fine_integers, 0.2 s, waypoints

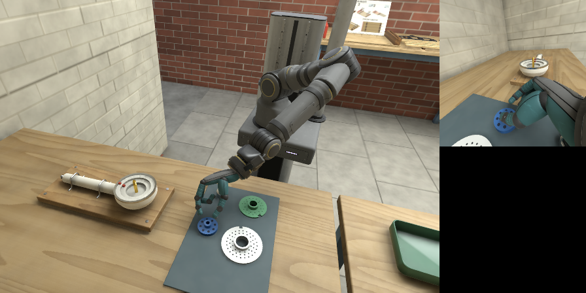R 616 -19 44, 77 15 -62, 19 -98 0, 13, tips 13 21 104, 13 57 105, 5 37 62. Base. Camera 972 146 518, -75 -30 -59, -39 92 3
61607,-1948,4434,-27433,-2628,-13309,1268,1287,2148,10424,1260,5678,10511,548,3673,6201,0,0,0

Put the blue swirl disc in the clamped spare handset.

62359,-1465,3007,-27430,-2641,-13304,1369,1251,2065,10441,1206,5765,10514,545,3672,6214,0,3,0
